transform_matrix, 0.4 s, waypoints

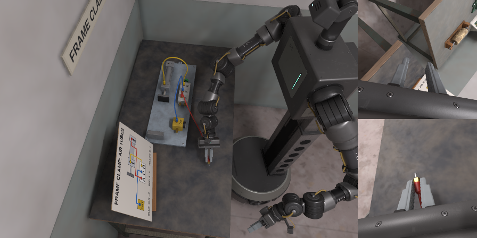R 469 195 58, 3 69 -72, 100 -5 0, 13. L 334 566 138, 70 27 -66, 55 38 74, 34. Base. Camera 677 749 1389, -4 -53 -85, -100 8 0
right matrix: 0.037 0.999 0.034 0.469 0.723 -0.050 0.689 0.195 0.690 -0.001 -0.724 0.058; gripper: 0.013
left matrix: -0.455 0.554 0.697 0.334 0.882 0.385 0.270 0.566 -0.118 0.738 -0.664 0.138; gripper: 0.034
base: 0.000 0.000 0.000

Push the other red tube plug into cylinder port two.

right matrix: 0.258 0.963 0.078 0.446 0.683 -0.239 0.690 0.122 0.683 -0.125 -0.719 0.187; gripper: 0.000
left matrix: -0.455 0.554 0.697 0.334 0.883 0.384 0.271 0.566 -0.118 0.738 -0.664 0.138
